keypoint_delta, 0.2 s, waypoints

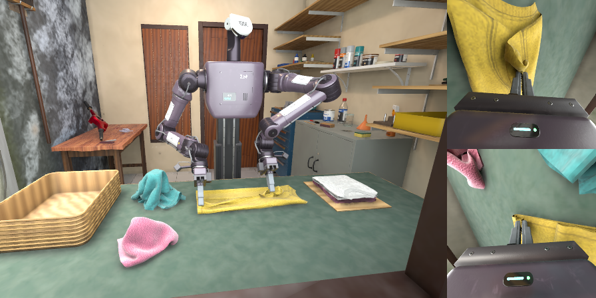R -83 423 772, 8 79 -60, -11 61 79, 3. L 200 409 862, 8 81 -59, 11 -59 -80, 3. Base. Camera 453, 0 27 96, 100 0 0

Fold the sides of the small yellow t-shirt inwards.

R500502501500503504501498497 L498510507502499498503494490 B499500500
